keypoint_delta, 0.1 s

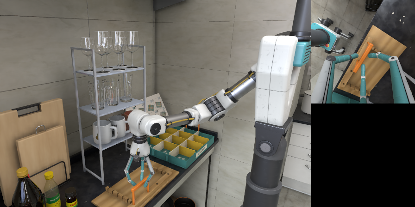R -62 633 842, 0 100 0, -81 -1 59, 36, tips 0 -24 200, 21 12 199, -21 12 200. Base. Camera 746, 0 31 95, 100 -1 0

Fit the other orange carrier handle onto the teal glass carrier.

R500500500496500503503500498t500503500i498498500m503498500 B500500500
